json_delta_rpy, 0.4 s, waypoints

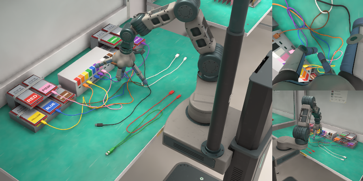R 517 -14 91, 18 6 -98, -31 95 0, 6, tips 0 -13 157, 125 0 137, 0 12 157, -124 0 138. Base. Camera -368 1107 1201, 44 -63 -64, -82 -58 0

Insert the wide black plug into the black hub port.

{"arm": {"position": {"x": -27.3, "y": 157.4, "z": 0.3}, "rotation": {"roll": 0.0, "pitch": 0.2, "yaw": 10.0}, "thumb": {"thumb_x": 0.0, "thumb_y": 0.5, "thumb_z": 0.2}, "index": {"index_x": -0.5, "index_y": 0.0, "index_z": -0.4}, "middle": {"middle_x": 0.0, "middle_y": 0.4, "middle_z": 0.2}, "ring": {"ring_x": 0.2, "ring_y": 0.0, "ring_z": -0.8}}, "base": {"forward": 0.1, "left": 0.0, "turn_left": 0.0}}
